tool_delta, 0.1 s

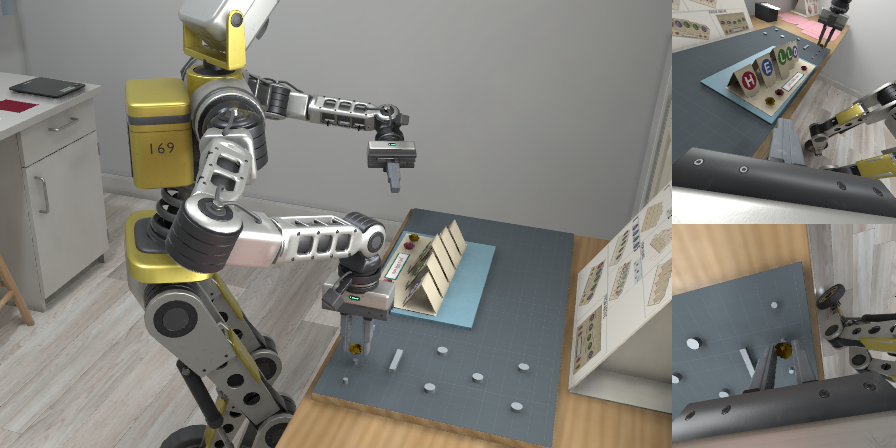R 59 763 1096, 1 100 0, -95 1 30, 23. L 159 708 1653, 7 47 -88, -100 0 -8, 0. Base. Camera 817, 1 44 90, 100 -3 0

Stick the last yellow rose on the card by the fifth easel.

R475501476500500500496 L500500500 B500500500
